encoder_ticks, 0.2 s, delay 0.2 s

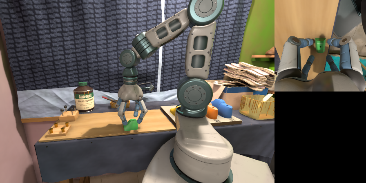R joints 70 -85 -8 136 0 52 -77, 356 -94 62, 0 0 -100, -3 100 0, 67, tips 0 -43 157, 44 0 158, 0 43 157, -43 0 157. Torso joints 446. Base. Camera 55 339 324, 51 -82 -25, -85 -53 1
2843,1085,1958,3595,2051,2639,1168,67,0,-43,157,44,0,158,0,43,157,-43,0,157,446,0,0,2048

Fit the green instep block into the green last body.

2837,1091,1999,3627,2051,2565,1166,68,0,-43,157,44,0,157,0,44,157,-43,0,157,446,0,0,2048
